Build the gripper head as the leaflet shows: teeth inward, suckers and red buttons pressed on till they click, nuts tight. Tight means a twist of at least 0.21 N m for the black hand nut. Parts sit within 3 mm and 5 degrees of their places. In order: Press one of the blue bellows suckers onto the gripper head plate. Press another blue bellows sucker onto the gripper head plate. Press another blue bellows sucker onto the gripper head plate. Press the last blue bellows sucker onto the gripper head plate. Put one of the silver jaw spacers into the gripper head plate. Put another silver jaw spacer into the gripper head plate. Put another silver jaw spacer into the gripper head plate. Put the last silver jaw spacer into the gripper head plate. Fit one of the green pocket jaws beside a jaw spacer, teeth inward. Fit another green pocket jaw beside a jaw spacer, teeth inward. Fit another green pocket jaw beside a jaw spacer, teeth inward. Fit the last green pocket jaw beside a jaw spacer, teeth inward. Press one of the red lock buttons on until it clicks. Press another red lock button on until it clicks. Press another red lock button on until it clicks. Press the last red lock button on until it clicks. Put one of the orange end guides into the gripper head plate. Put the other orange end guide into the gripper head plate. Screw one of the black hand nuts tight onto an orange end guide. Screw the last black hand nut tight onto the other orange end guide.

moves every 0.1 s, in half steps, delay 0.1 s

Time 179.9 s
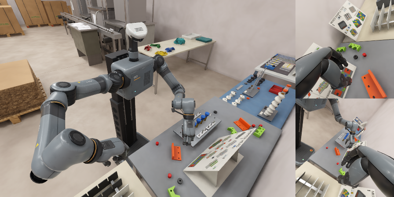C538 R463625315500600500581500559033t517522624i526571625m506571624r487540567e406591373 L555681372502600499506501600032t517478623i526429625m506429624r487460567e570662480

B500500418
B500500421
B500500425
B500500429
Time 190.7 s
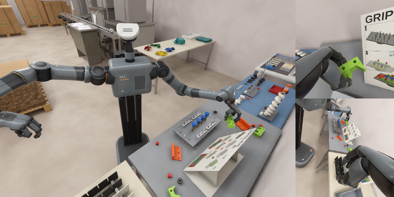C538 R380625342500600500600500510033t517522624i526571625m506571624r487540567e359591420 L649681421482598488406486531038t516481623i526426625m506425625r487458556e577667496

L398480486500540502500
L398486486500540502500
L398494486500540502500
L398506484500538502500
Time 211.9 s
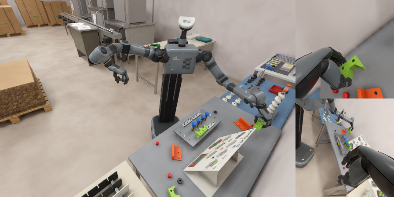C538 R460625453500600500599500488033t517522624i526571625m506571624r487540567e456591534 L717698432500600500439499579038t516480623i526426624m506426624r486458556e684664537

L392462506
L392468506502498502500
L390472506
L388474505
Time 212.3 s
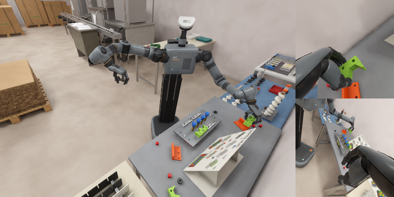C538 R460625453500600500599500488033t517522624i526571625m506571624r487540567e456591534 L694691433499600501438499579038t516480623i526426624m506426624r486458556e680669538

L388478505
L386480505
L386482505
L386482505e469512475
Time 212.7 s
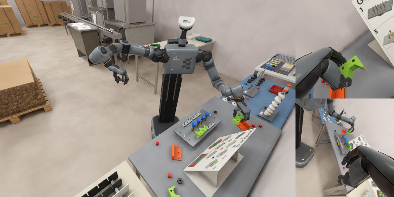C538 R460625453500600500599500488033t517522624i526571625m506571624r487540567e456591534 L673687434499600501438499579038t516480623i526426624m506426624r486458556e673672535

L388484505502498502500e467510471
L388486505e463510469
L388492505
L392496506
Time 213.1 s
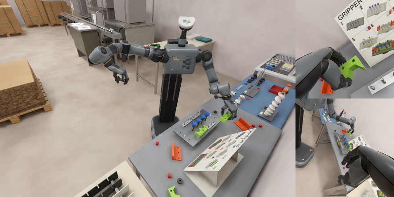C538 R460625453500600500599500488033t517522624i526571625m506571624r487540567e456592534 L649685435499600501437498578038t516480623i526426624m506426624r486458556e665675529

L406500504
L424508504
L452520503
L478530502500500502500
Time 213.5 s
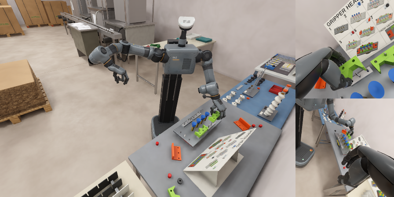C538 R459625453500600500599500488033t517522624i526571625m506571624r487540567e456592534 L632687435498600501437498578038t516480623i526426624m506426624r486458556e657676525

L494522502
hold
hold
hold
L498510498498500500500
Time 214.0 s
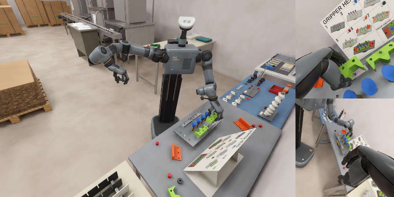C538 R460625453500600500599500488033t517522624i526571625m506571624r487540567e456592534 L631689436498600501437498578038t516480623i526426624m506426624r486458556e657677526

L498522494
L498522496
L500514500
L500512500
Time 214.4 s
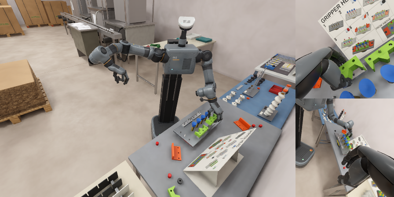C538 R460625453500600500599500488033t517522624i526571625m506571624r487540567e456592534 L631693435498600501437498578038t516480623i526426624m506426624r486458556e657678528

L500512500
hold
hold
hold
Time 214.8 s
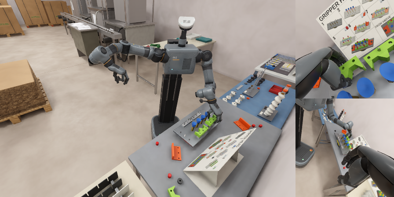C538 R459625453500600500599500488033t517522624i526571625m506571624r487540567e456592534 L631695435498600501437498578038t516480623i526426624m506426624r486458556e657678528

L500514502e506500504
L500528502e508500510
L500534500
L500530500
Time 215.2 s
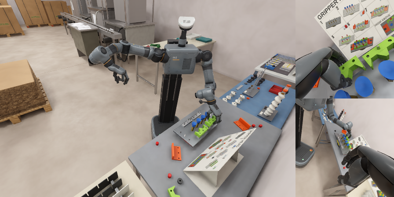C538 R460625453500600500599500488033t517522624i526571625m506571624r487540567e456591534 L631700435498600501437498578038t516480623i526426624m506426624r486458556e657678530

L500524500
L500518500
hold
hold
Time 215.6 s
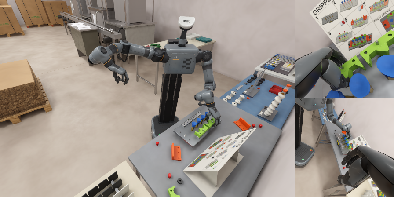C538 R459625453500600500599500488033t517522624i526571625m506571624r487540567e456591534 L631704435498600500437498578038t516480623i526426624m506426624r486458556e657678531

hold
L502504500t503476494i499512498m500512497r500499500
Lt501492499i500504499m500504499r500499500
Lt500501500i500499500m500499500r500501500
Lt500501500i500499500m500499500r500501500
Lt500501500i500498500m500498500
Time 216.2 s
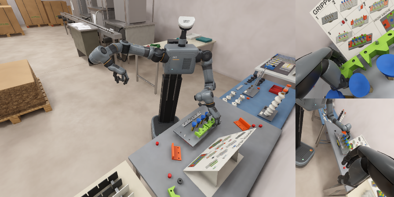C538 R459625453500600500599500488033t517522624i526571625m506571624r487540567e456591534 L631704435498600500437498578042t516483624i526425624m506425624r487458556e657678531

Lt500502500i500498500m500498500
Lt500503500i500497500m500497500
L500498500i500498500m500498500
Li500499500m500499500r500501503e506498498
Lr500501505e532484487
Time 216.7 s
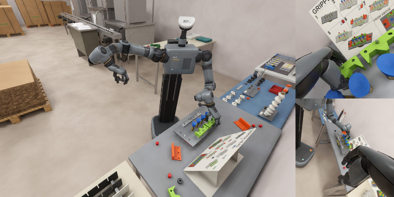C538 R459625453500600500599500488033t517522624i526571625m506571624r487540567e456591534 L631704435498600501437498578048t516486624i526422624m506422625r487458557e658678531

L498498500t501499500r500501505e561466475
Lr500501506e571452470
Lr500501506e567444467
Le561440467
